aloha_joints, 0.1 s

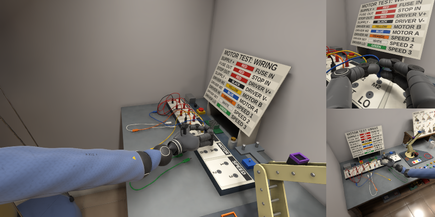R joints 31 42 -69 70 33 7 148, 964 -332 96, 95 31 -3, 31 -95 5, 0, tips 0 -14 159, 15 5 161, -15 11 161. Torso joints 934. Base. Camera 544 -840 538, 34 81 -47, 92 -38 0
[0.541, 0.729, -1.211, 1.226, 0.584, 0.114, 2.577, 0.00, 0.000, -0.014, 0.159, 0.015, 0.005, 0.161, -0.015, 0.011, 0.161, 0.934, 0.000, 0.000, 0.000]

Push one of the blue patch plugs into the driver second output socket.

[0.536, 0.705, -1.201, 1.194, 0.595, 0.104, 2.568, 0.00, 0.000, 0.003, 0.148, 0.015, -0.008, 0.152, -0.015, -0.005, 0.152, 0.934, 0.000, 0.000, 0.001]
